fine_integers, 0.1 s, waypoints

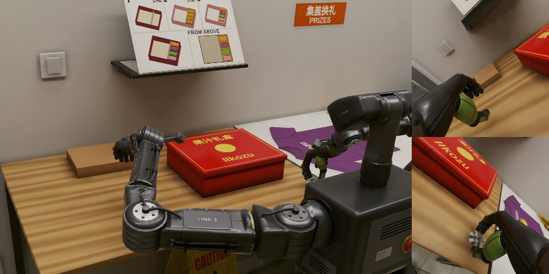R 386 -180 42, -1 0 -100, 100 -3 -1, 36, tips 15 20 124, 23 71 125, 7 71 125, -10 43 57, -22 41 51. L 594 364 116, 37 -2 -93, -93 3 -37, 40, tips 15 -20 124, 21 -74 125, 4 -75 125, -12 -75 121, -28 -77 109. Base. Camera -619 845 731, 79 -48 -37, -50 -86 4
38633,-17991,4233,-22497,-21907,128,3611,1541,1995,12427,2341,7064,12527,657,7147,12532,-1015,4266,5663,-2160,4139,5146,59365,36373,11557,-19886,20529,-3967,3963,1463,-1978,12392,2088,-7422,12522,426,-7461,12546,-1217,-7526,12132,-2802,-7668,10913,0,0,0

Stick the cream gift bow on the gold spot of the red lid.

38576,-17948,5752,-22484,-21912,150,2206,1541,2195,12427,2441,7065,12527,653,6851,12518,-1019,4167,5910,-2094,4098,5376,59321,36399,11633,-19883,20527,-3969,3977,1476,-1952,12394,2085,-7429,12520,429,-7469,12543,-1214,-7535,12130,-2792,-7615,10911,-3,-15,-3
